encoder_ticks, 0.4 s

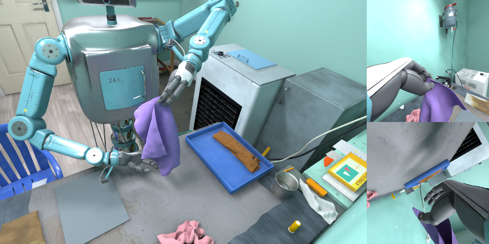R joints 23 35 -56 96 -25 15 -52, 474 -32 140, 88 44 15, -38 87 -32, 34, tips 15 22 124, 21 71 125, 4 71 125. L joints 140 32 -131 110 37 -4 127, 499 -7 471, 2 -69 -72, -88 33 -34, 0, tips 17 -44 122, 23 -57 126, 4 -52 124. Torso joints 377. Base. Camera 945 -253 814, -62 46 -64, 53 84 9
2313,2449,1405,3136,1768,2216,1459,34,15,22,124,21,71,125,4,71,125,3641,2416,562,3305,2474,2004,3498,0,17,-44,122,23,-57,126,4,-52,124,377,0,0,2048

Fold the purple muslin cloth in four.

2324,2443,1400,3124,1765,2221,1460,34,15,22,124,21,71,125,4,71,125,3640,2416,563,3305,2473,2004,3498,0,18,-60,115,20,-40,119,5,-47,122,377,0,0,2048
